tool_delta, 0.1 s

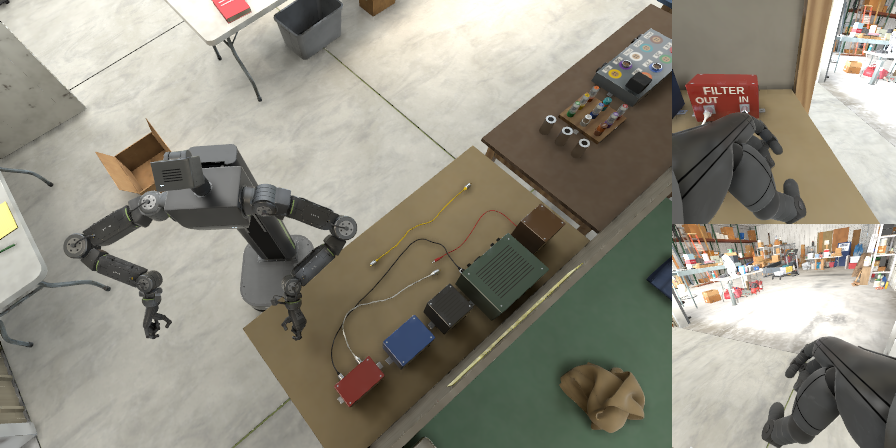R -794 1456 249, 50 70 -50, -71 0 -71, 20, tips 13 17 90, 14 62 92, 5 37 62, -8 33 56, -18 33 50. L -343 1562 250, -50 71 -50, -71 0 70, 19, tips 13 -17 90, 14 -61 92, 6 -36 62, -8 -33 55, -18 -32 49. Base. Camera 1674, -9 91 41, 99 10 0

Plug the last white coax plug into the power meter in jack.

R502498500500500500501t500499500i500500500m500499499r500500500l501500499 L498499499500500500500t500500500i500499500m500500500r500500500l500500499 B497528518
